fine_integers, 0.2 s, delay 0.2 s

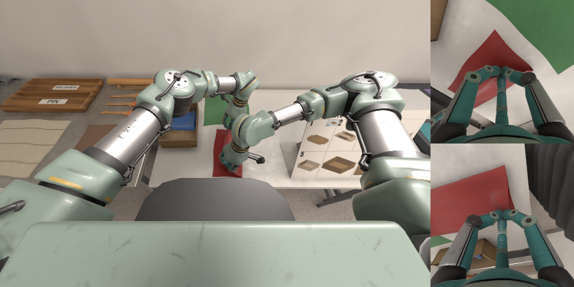R 346 -59 872, 0 15 -99, -64 76 11, 1, tips 0 -7 147, 7 5 147, -9 5 147. L 552 -77 872, 0 16 -99, 94 -34 -5, 3, tips 0 6 147, 9 -7 148, -10 -7 145. Base. Head 0 57. Camera 97 -2 1421, 54 0 -84, 0 -100 0
34568,-5897,87201,-10510,28942,2186,131,0,-742,14716,683,479,14747,-893,493,14738,55185,-7655,87233,-24644,-17269,-1340,334,0,555,14748,866,-708,14750,-988,-729,14533,0,0,0,-15,9940

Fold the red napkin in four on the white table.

34754,-3905,84764,-10565,29129,1678,568,0,790,13842,-1161,-667,13486,1018,-558,13459,55407,-5649,84785,-24886,-17461,-1004,137,0,-1069,13794,-994,559,13482,310,136,13701,-3,-11,-4,-22,9936
